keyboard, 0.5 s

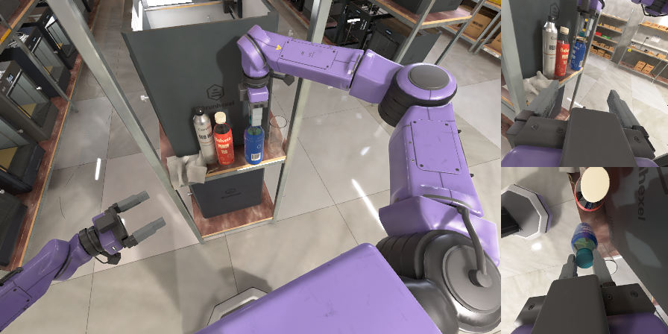R 14 462 518, 0 100 0, -19 0 98, 32. L -260 531 243, 77 11 63, 64 -9 -76, 94. Camera 699, 0 81 58, 100 0 0

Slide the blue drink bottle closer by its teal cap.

R> a56 r4 s87 e5 x10 L> a5 f15 s3 i5 e3 l1
